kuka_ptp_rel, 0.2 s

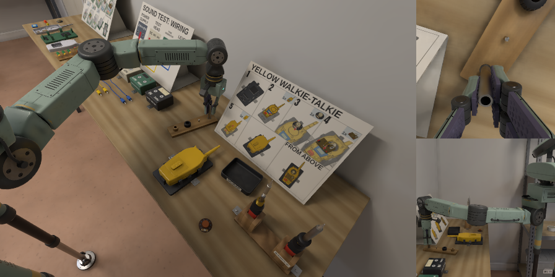R joints -28 98 91 72 82 91 125, 838 -95 837, 0 0 -100, -17 98 0, 12. Torso joints 604. Base. Camera 299 -490 1407, 54 39 -75, 64 -76 6

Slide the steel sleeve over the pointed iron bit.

PTP_REL {A1 0.22, A2 1.71, A3 -1.17, A4 -0.60, A5 -1.25, A6 1.71, A7 0.15}
GRIP(0.2)
